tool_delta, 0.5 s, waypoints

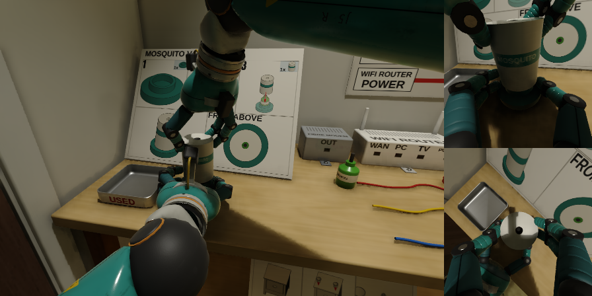R -47 150 363, -28 87 40, 82 0 57, 49, tips 0 -33 145, 12 32 146, -12 35 147. L -48 227 355, 0 26 97, 99 14 -3, 58, tips 0 38 146, 12 -37 146, -12 -37 147. Head 20 24. Camera 258, 0 41 91, 100 0 0

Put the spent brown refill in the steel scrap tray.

R503523424494500511485t500536486i500472492m500471492 L502499499500493499500t500500499i500500500m500500499
